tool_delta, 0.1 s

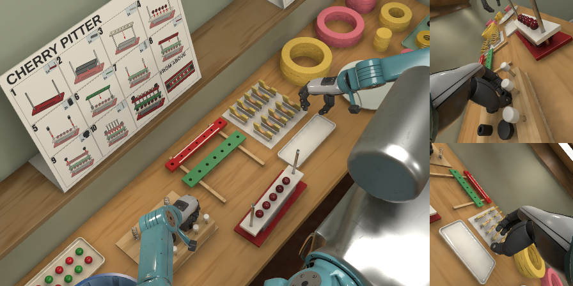R 280 1240 1001, -6 100 3, -89 -7 46, 29, tips 15 25 124, 24 69 126, 6 69 126. L -71 1347 697, 3 100 6, -39 7 -92, 15, tips 15 -31 125, 24 -62 126, 7 -60 126. Base. Camera 1383, 0 82 58, 100 0 0

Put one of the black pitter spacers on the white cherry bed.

R500500500500500500501t500500500i500500500m500500500 L500500500500500500485t501488496i499505498m499505497
